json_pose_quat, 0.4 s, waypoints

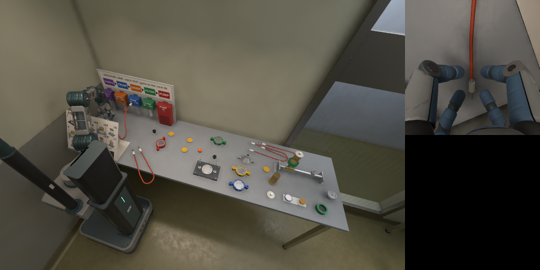R 233 -542 75, 4 -2 -100, 97 24 3, 45, tips 0 -32 157, 32 0 158, 0 32 158, -32 0 157. Base. Camera -811 338 1183, 15 -65 -75, -96 -29 6
{"arm": {"position": [0.233, -0.542, 0.075], "rotation": [0.022, 0.615, 0.788, 0.005], "gripper": 0.045, "thumb": [0.000, -0.032, 0.157], "index": [0.032, 0.000, 0.158], "middle": [0.000, 0.032, 0.158], "ring": [-0.032, 0.000, 0.157]}, "base": [0.000, 0.000, 0.000]}

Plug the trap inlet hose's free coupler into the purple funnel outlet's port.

{"arm": {"position": [0.243, -0.549, 0.014], "rotation": [0.021, 0.615, 0.788, 0.003], "gripper": 0.044, "thumb": [0.000, -0.032, 0.158], "ring": [-0.033, 0.000, 0.157]}}
